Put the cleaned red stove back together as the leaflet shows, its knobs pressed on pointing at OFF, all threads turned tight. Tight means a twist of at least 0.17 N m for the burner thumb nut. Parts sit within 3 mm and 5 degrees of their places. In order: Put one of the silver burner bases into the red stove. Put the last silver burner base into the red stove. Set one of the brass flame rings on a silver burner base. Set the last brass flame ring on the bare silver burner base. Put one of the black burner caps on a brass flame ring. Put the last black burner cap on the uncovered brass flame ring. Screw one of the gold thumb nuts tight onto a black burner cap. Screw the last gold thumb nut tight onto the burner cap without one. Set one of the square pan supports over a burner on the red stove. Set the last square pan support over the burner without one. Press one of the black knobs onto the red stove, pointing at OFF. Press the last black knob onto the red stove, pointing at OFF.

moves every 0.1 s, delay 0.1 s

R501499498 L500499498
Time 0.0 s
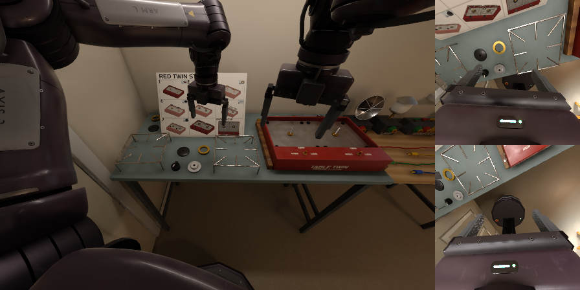C545 R544553320500600500593500464110e562479235 L494579365500600500593500464110e441502311

R501498498 L500497498
R500494499e500495503 L501493499e503495501
R500488499e500488504 L501488499e503489502
R500482498e500483503 L500483498e503483502
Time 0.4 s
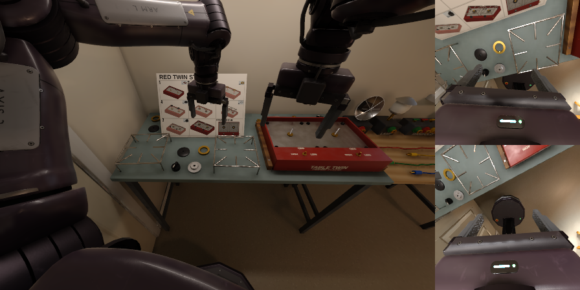C545 R544553320500600500593500464110e562480234 L494578365500600500593500464110e441503311

R501478498e499481502 L500478498e503481501
R501473498e498480502 L501473499e505479500
R500476499e499480503 L501475499e504480500
R500478499e499480503 L500478498e503480501
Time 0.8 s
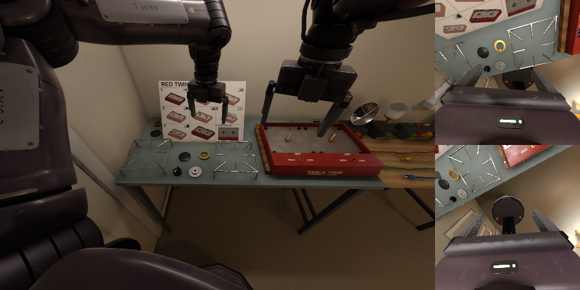C545 R544551320500600500593500464110e562480234 L494577365500600500593500464110e441503311

R501479499e500480503 L500479498e503480501
R501479498e500480503 L500479499e503480501
R500479498e500480503 L501478499e503481501
R500481498e500481503 L501480498e503481502
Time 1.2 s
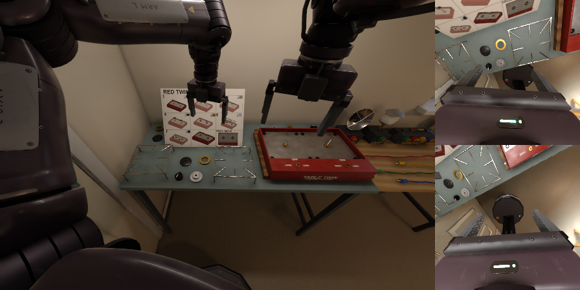C545 R544551320500600500593500464110e562480234 L494577365500600500593500464110e441503310

R501480499e500481503 L500480498e503481502
R501479499e500481503 L500479498e503481502
R500480498e500481503 L501479498e503481502
R500481498e500481503 L501480498e503481502
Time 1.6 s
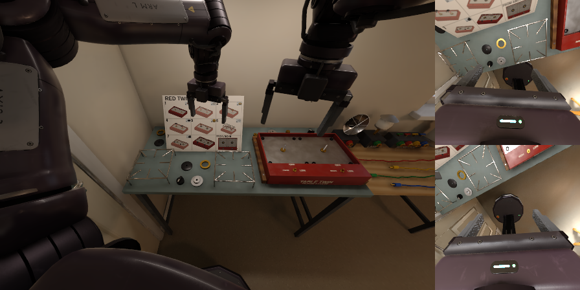C545 R544551320500600500593500464110e562480234 L494577365500600500593500464110e441503310

R501480498e500481503 L500480499e503481501
R501479499e500481503 L500480499e503481501
R501480499e500481503 L501480498e503481502
R501480498e500481503 L501480498e503481502
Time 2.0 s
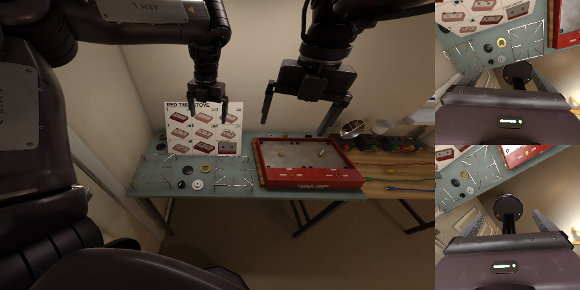C545 R544551320500600500593500464110e562479234 L494577365500600500593500464110e441502310

R500482498e501481504 L500482498e502482502
R500487498e501483505 L500486498e501484503
R501493498e501490504 L500493499e502492503
hold
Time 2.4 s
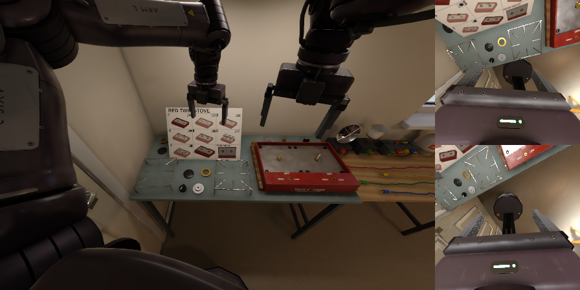C545 R544553320500600500593500464110e562480235 L494579365500600500593500464110e441503311

hold
L501498498
hold
R500499498
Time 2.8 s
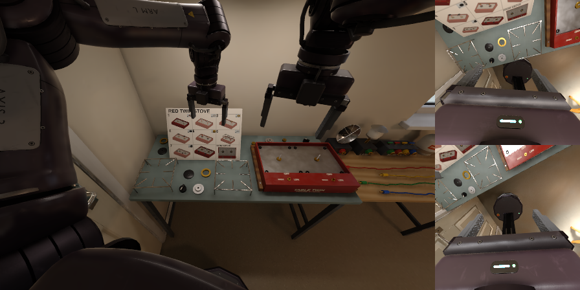C545 R544553320500600500593500464110e563479234 L494579365500600500593500464110e441503311

B501499500
B506494501
B513488502
B519482504
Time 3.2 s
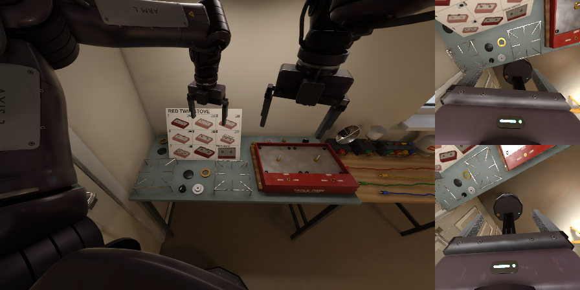C545 R544553320501600500593499464110e563479235 L494579365500600500593500464110e442503311

B525477505
B531471505
B536466506
L500498498 B540463507
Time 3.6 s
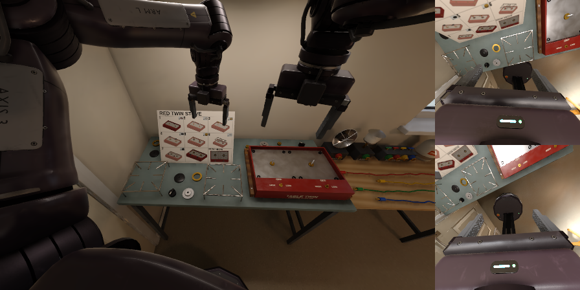C545 R545553320500600500593500464110e561479234 L495579365500600500593500464110e440503310

B543460508
B545457508
B547456509
B549455509
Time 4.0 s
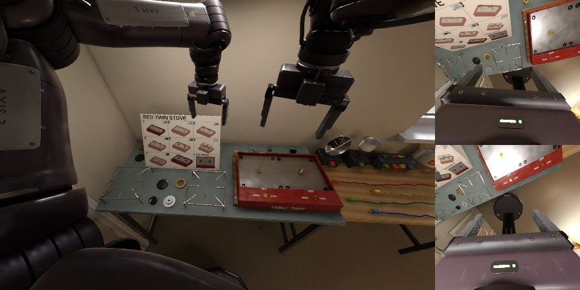C545 R544553320500600500593500464110e563479235 L494579365500600500593500464110e442503311

B549454509
B548455509
B546457508
B544459508
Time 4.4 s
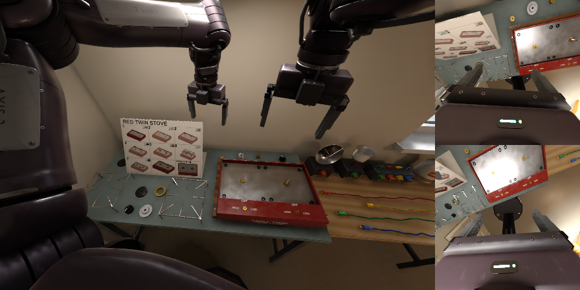C545 R544553320500600500593500464110e559479233 L494579365500600500593500464110e437503309

B541462507
B537466507
B532470506
B526475505
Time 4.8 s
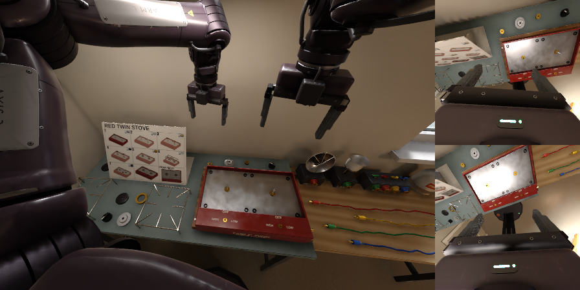C545 R544553319500600500593500464110e559479233 L494579365500600500593500464110e438502310

B520480504
B515486503
B509492501
hold
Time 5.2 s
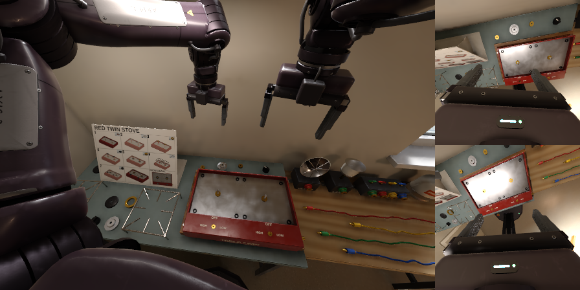C545 R544553319500600500593500464110e561479233 L493578364500600500593500464110e439502310

hold
hold
hold
hold
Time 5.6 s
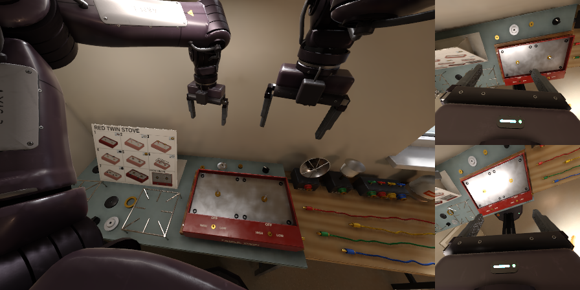C545 R544553320500600500593500464110e563479234 L494578365500600500593500464110e441502311

hold
hold
hold
hold
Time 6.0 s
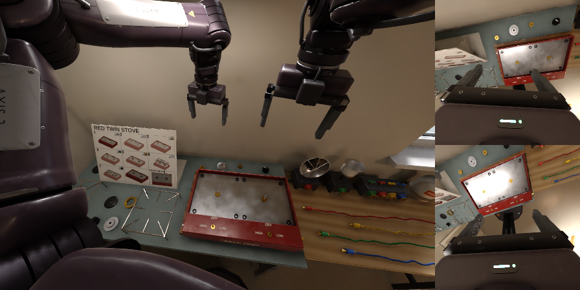C545 R544553320500600500593500464110e562479234 L494579365500600500593500464110e441503311

hold
R508502498500502500500 L502507500500500500460
R519505499500505500500 L504518503500499500500
R533509500500511500500 L507532506500498500500
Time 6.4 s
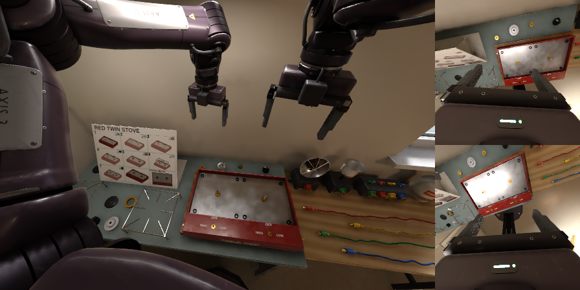C545 R546554320500600500593500462110e563479235 L494581366500600500594500465110e441503312

R544511499500518500500 L510544508500497500500
R549513497500525500500e526506507 L511551510500495500500e512524518
R551513495500529500500e535510510 L511554510501495500500e513530520
R551514492500531500500e537512508 L511554510501494500500e512538521
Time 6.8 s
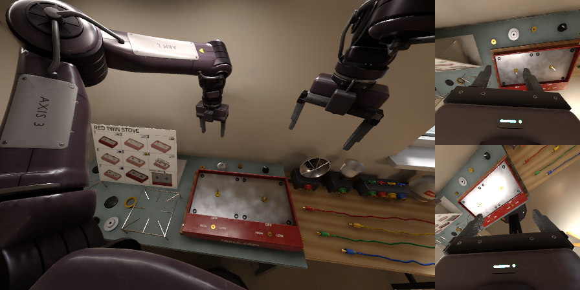C545 R563558320500600500580500440110e571481235 L498598369500600499595500469070e444512318

R550513489500533500500e536513504 L511554510501493500500e513543521
R549513486500533499500e536515501 L510555510501493500500
R548513484500531499500e535517499 L510555510501494499500e519544514
R547513482500526499500e534518497 L511554510501494499500e521547511
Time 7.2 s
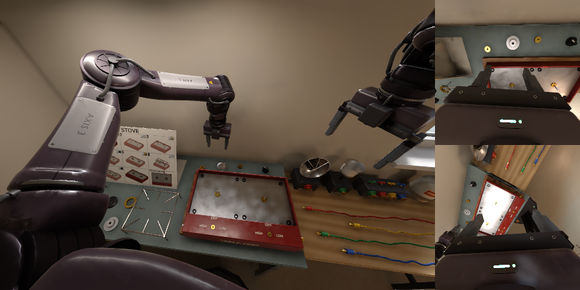C545 R587565315500600500537500407110e587486235 L503626375499600500598501480070e449529326

R543512482500521500500e530517496 L510554510500494500500e524547507
R532509486500514500500e521513497 L510552510501496500500e528544503
R520506491500507499500e512509500 L509548509501497500500e528542499
R508502495e505505503 L505535506e523533497
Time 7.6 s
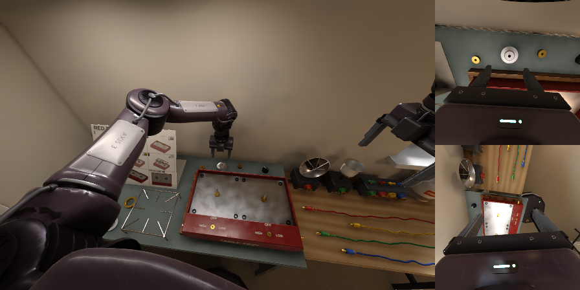C545 R604570309499600500510500400110e600493232 L507650380499600500599501488070e458548330

L501521503500499499500
L499509501
R498499499500500500500
L499498498501500500500
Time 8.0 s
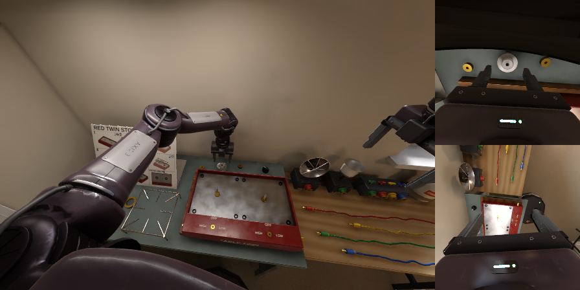C545 R605571308500600500509500400110e602494231 L508659382500600500599500489070e464558329

hold
hold
L499499499
hold
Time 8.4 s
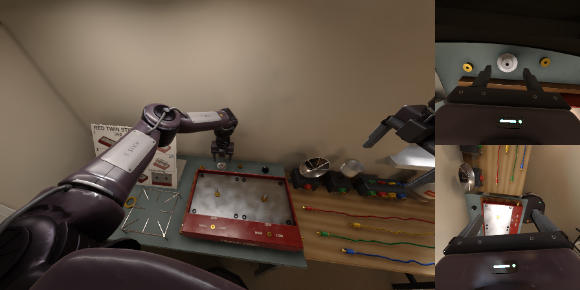C545 R605571309500600500509500400110e602494231 L508659382500600500599500489070e464558329

R498499498
R497498498
hold
hold
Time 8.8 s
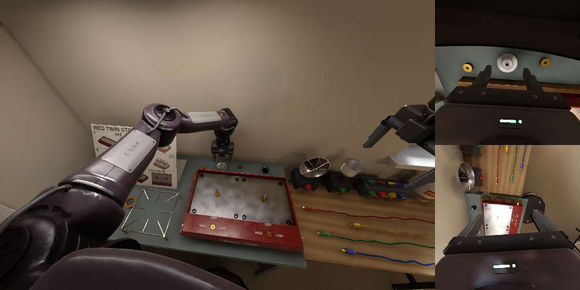C545 R605570308500600500509500400110e602494231 L508659382500600500599500489070e464558329

hold
L499505498
L499512498
L498520498
L498523498
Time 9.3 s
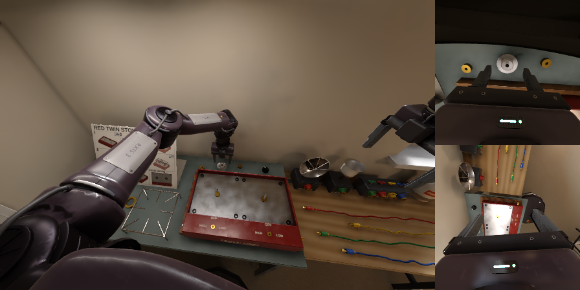C545 R605570308500600500509500400110e602494231 L508661382500600500599500489070e465559329

L499520498
L499514498
L499507499
hold
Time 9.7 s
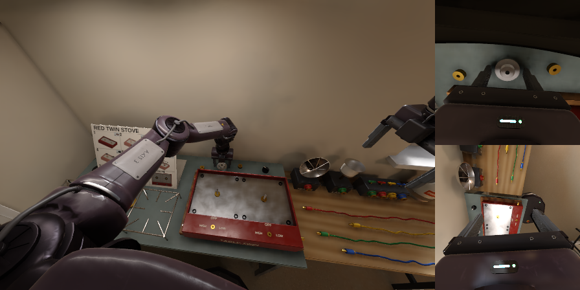C545 R605570308500600500509500400110e602494231 L508670381500600500599500489070e468566327

hold
L498498498500500500473
hold
hold
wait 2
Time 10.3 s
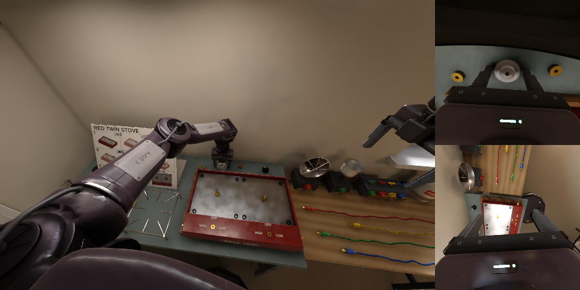C545 R605570308500600500509500400110e602494231 L508671382500600500599500489070e469566327

hold
hold
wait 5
L498499497
L497498496
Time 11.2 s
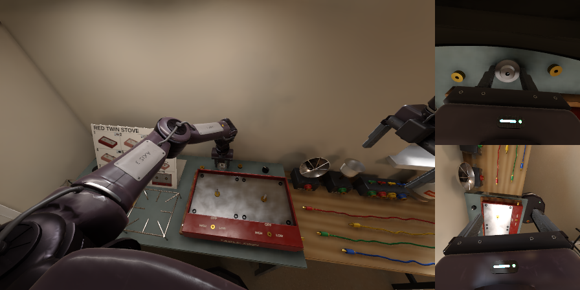C545 R605570308500600500509500400110e602494231 L508671382500600500599500489053e469566327

hold
hold
hold
L500491497
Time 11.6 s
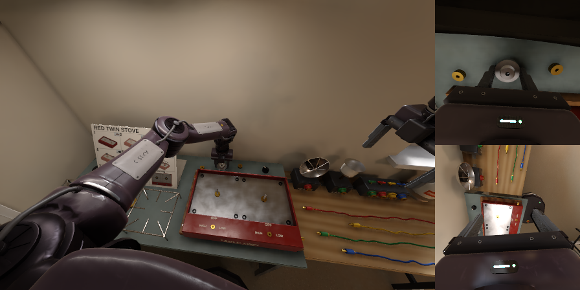C545 R605570308500600500509500400110e602494231 L508671381500600500599500489053e468566327

L502480494500501500500
L509467486500505500500
R499499498 L517459476500510500500e492470505
L523456469500514500500e496468502
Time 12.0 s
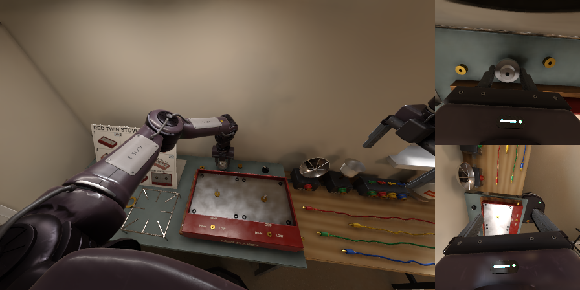C545 R605571308500600500509500400110e602494231 L510663378500600500599500486053e464560329

L526458465500516500500e501472500
Re498501505 L531468460499520500500e510480498
L535480456499523500500e518487496
L537491453500523501500e523494495
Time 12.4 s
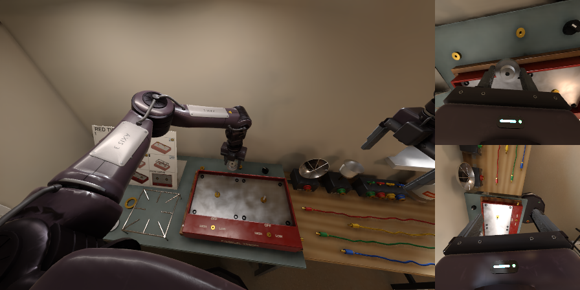C545 R605572308500600500509500400110e603495231 L523646364500600501592500461053e462548330

L539495453500521500500e529495493
L539499452500519500500
L538500453500517500500
L534500456500514500500
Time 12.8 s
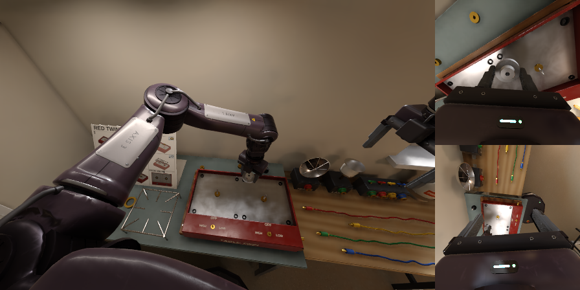C545 R605571308500600500509500400110e602494231 L540643343500600501575501433053e473544327

L529500463499510499500
L519504476499506499500
L508508488
L501505496
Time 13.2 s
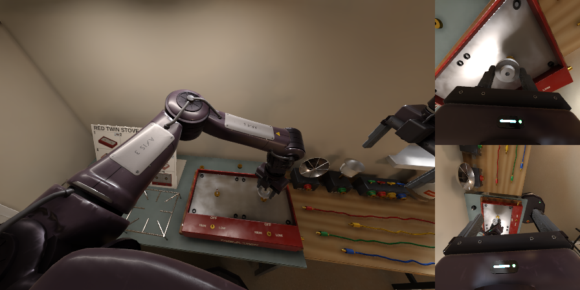C545 R605571309500600500509500400110e601494232 L553644328500600500563500422053e484546323

L499501499
hold
hold
hold
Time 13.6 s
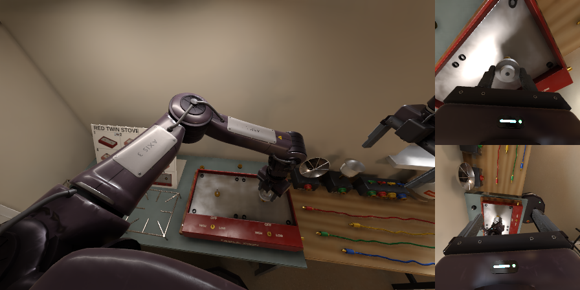C545 R605571309500600500509500400110e602494231 L554646327500600500563500422053e485547322

hold
L498499500
L498499501
hold
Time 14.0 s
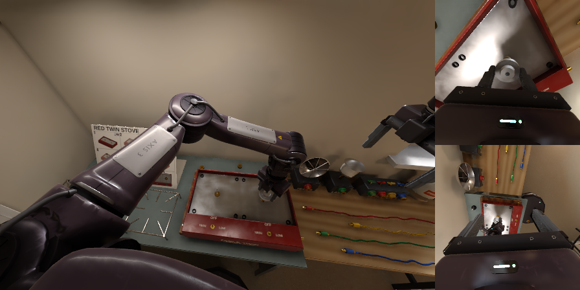C545 R605571309500600500509500400110e602494231 L554646327500600500563500422053e485547322

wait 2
L499500499
L500501500
L500503500
L499504499
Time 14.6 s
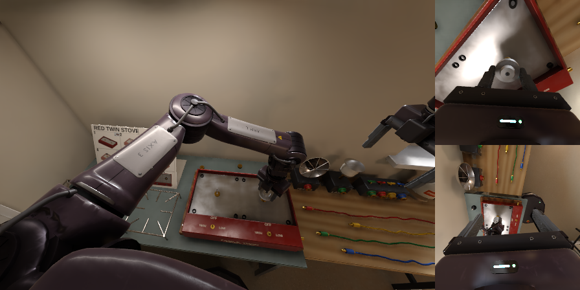C545 R605571309500600500509500400110e602494231 L554646328500600500563500422053e485548322

L498504499
L498505499e503501499
L498505499
L499504499
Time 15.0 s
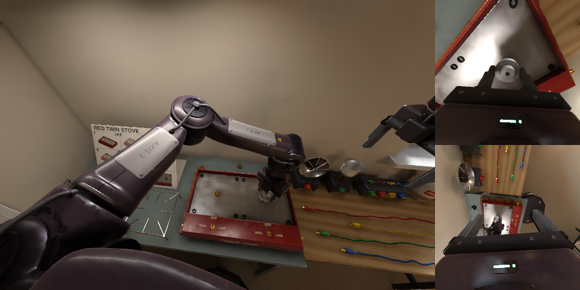C545 R605571309500600500509500400110e602494231 L554648328500600500563500422053e486549322

L499505499
L499505499
L498504499
L498504499
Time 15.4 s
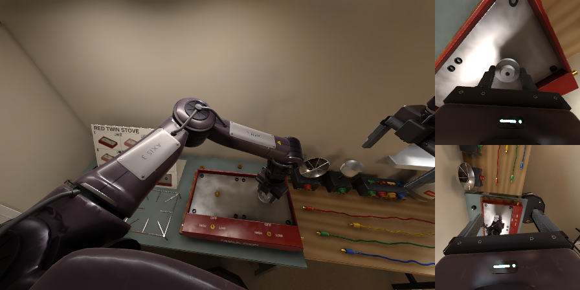C545 R605571309500600500509500400110e602494231 L554652328500600500563500422053e487550322

L498505499
L499505499
L499504499
L498504499
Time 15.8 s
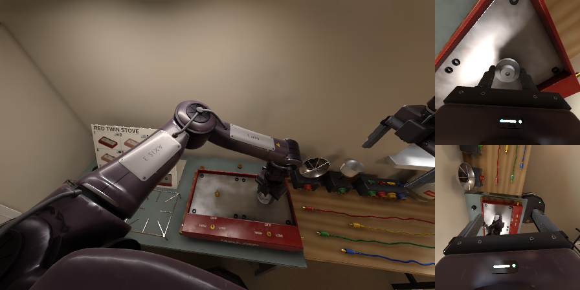C545 R605571309500600500509500400110e602494231 L554654328500600500563500422053e487552321

L498505499
L498505499
L499504499
hold
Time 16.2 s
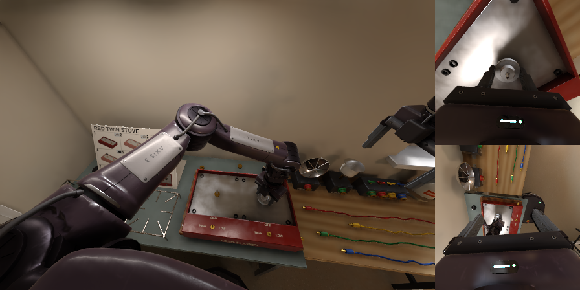C545 R605571309500600500509500400110e602494231 L554656327500600500563500422053e487553321

hold
L498499499500500500513
hold
hold
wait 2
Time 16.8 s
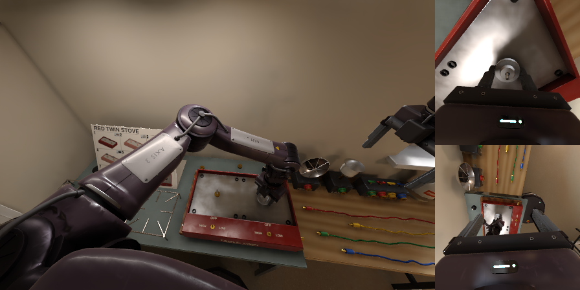C545 R605571309500600500509500400110e602494231 L554657327500600500563500422056e487554321

hold
L499500500
hold
hold
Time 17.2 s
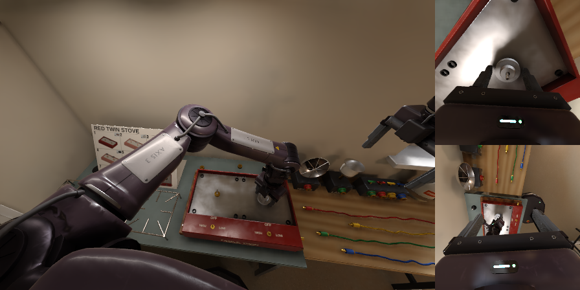C545 R605571309500600500509500400110e602494232 L554657328500600500563500422066e488554321

L498497499
L498489499
L498480500501500500503
L494470499
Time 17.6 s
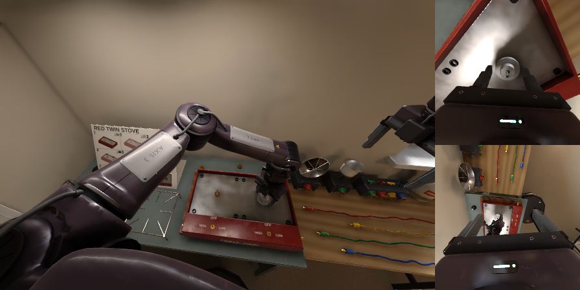C545 R605571309500600500509500400110e602494231 L554654327500600500563500422066e487553321

L487466497e486478506
L472477496e475482510
L457490494e462490514
L444497492e451495515
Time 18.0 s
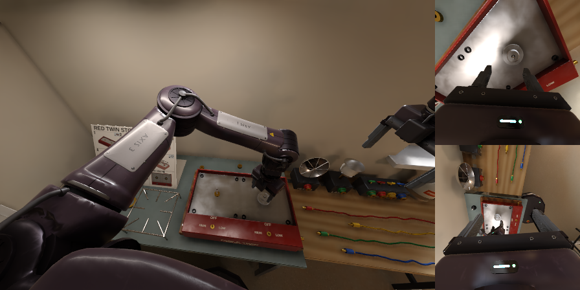C545 R605571309499600500509500400110e601494232 L547643327500600501563501422069e479544325

L438500491e446495512
L436500491e445494507
L435499490
L436499490
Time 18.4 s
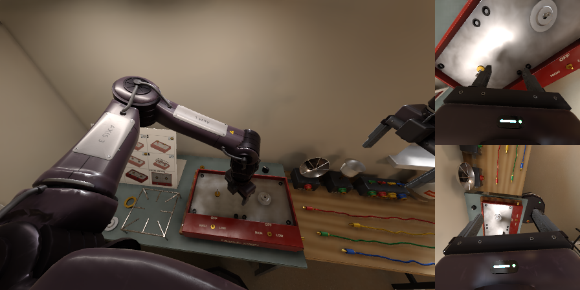C545 R605570309500600500509500400110e602494231 L519643323500600501563501422069e456541329

L436500490
L436500491e439498486
L435500491e439499479
L436500491e436503471
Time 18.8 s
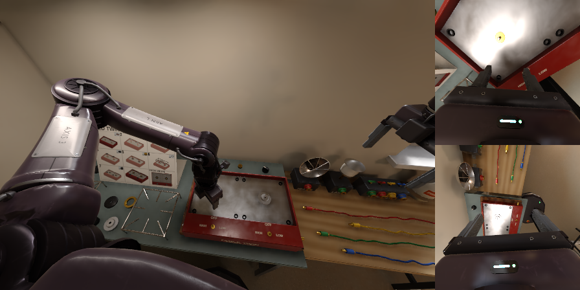C545 R605570309500600500509500400110e602494231 L494643319500600501563501422069e428540326

L436500491e436508462
L437499491
L439499491
L441500491
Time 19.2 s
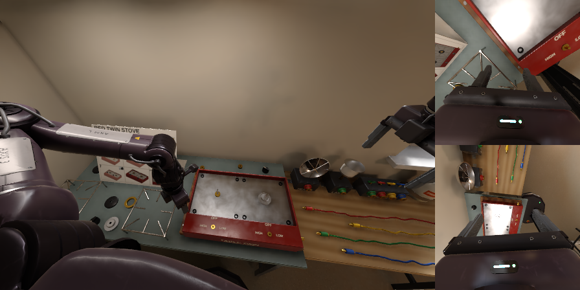C545 R605571309500600500509500400110e603494232 L463643315500600501562500422069e399544308

L442501491500500500500
L441500491e470527422
L437500491e481508425
L434500491e490491433
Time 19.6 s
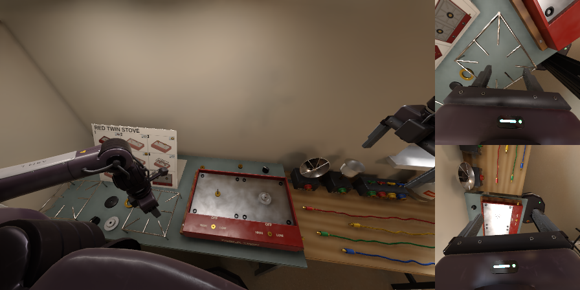C545 R605570309500600500509500400110e603494232 L437643311501600500562499422069e380557274

L435500492e496478446
L437506492500500501500e501473459
L439514492
L444522493
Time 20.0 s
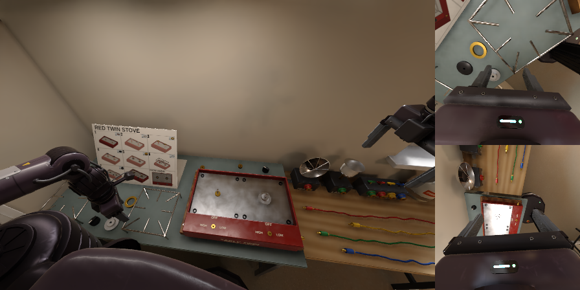C545 R605571309500600500509500400110e603494233 L409645308501600500562500422069e377550248

L451529493
L464527494
L481520496
L493511498e499505503
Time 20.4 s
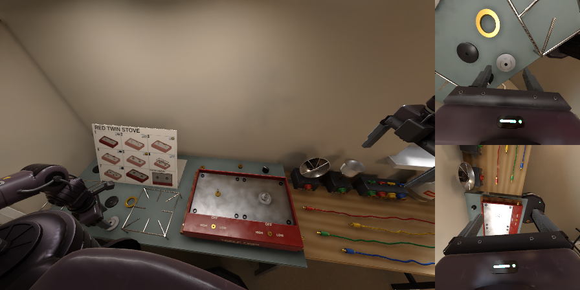C545 R605571309500600500509500400110e603494233 L391656305501600500562499422069e379547244

hold
hold
hold
hold
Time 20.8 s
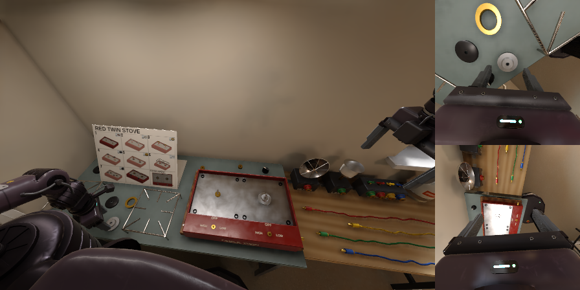C545 R605572309500600500509500400110e603495233 L389660305500600500562500422069e378549244

hold
hold
L502499499
hold
hold
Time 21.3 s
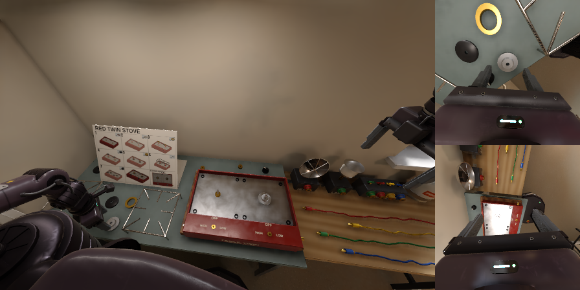C545 R605572309500600500509500400110e603495233 L389660305500600500562500422069e378549244

hold
L501505499
L501512499
L500520499
